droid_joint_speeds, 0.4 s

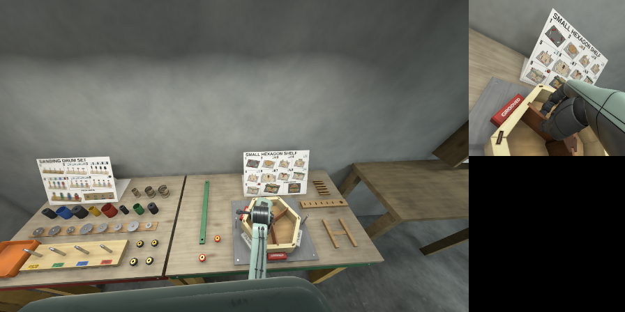R joints -78 2 110 -9 -75 13, 202 498 88, 2 1 -100, 44 90 2, 2, tips 19 45 149, 31 67 150, 3 65 149, -14 52 67. Torso joints 755. Base. Head 86 42. Camera 36 84 902, 5 74 -67, 100 -7 0

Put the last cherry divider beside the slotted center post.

[0.00, 0.00, 0.00, 0.00, 0.00, 0.00, 0.93, 0.004, -0.041, 0.011, 0.003, 0.024, 0.006, -0.007, 0.027, 0.009, 0.000, -0.003, 0.003, 0.000, 0.000, 0.000, 0.000, 0.00, 0.00]
